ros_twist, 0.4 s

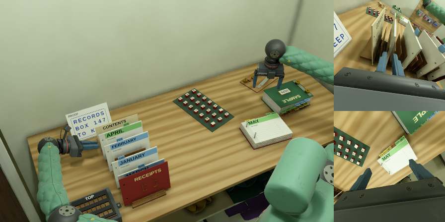R 550 -571 258, 0 0 -100, -75 -66 0, 102. L 919 180 114, -35 -88 -33, -93 29 21, 15. Base. Camera -101 680 1388, 52 -49 -70, -68 -73 -1

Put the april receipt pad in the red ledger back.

right_twist: {linear: {x: 0.000, y: -0.001, z: -0.001}, angular: {x: 0.00, y: 0.00, z: 0.00}}
right_gripper: {position: 0.102}
left_twist: {linear: {x: -0.025, y: -0.061, z: -0.023}, angular: {x: 0.00, y: 0.00, z: 0.00}}
left_gripper: {position: 0.015}
cmd_vel: {linear: {x: 0.000, y: 0.000}, angular: {z: 0.000}}
